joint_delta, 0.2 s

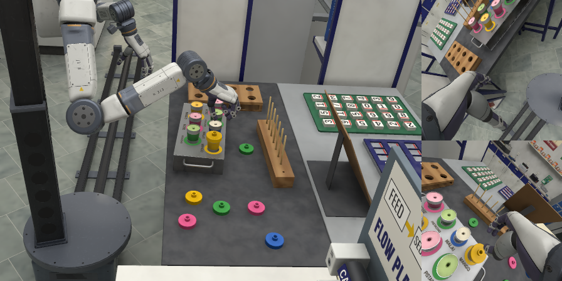R joints -7 34 15 119 37 -76 6, 465 -381 183, 4 4 -100, 100 0 4, 27, tips 15 26 124, 24 68 126, 6 67 125, -10 41 66, -22 39 59. L joints 14 36 -61 139 18 -94 37, 267 83 130, -23 18 -96, -78 55 29, 96, tips 15 12 123, 21 -106 124, 4 -106 125, -13 -107 122, -28 -104 102. Torso joints 850. Base. Camera 1 -1544 953, 29 77 -57, 95 -30 7

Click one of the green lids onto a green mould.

R559525448425566529413499t500500500m500500500r500500500l500500500 L500500501500501501500500 B500500500
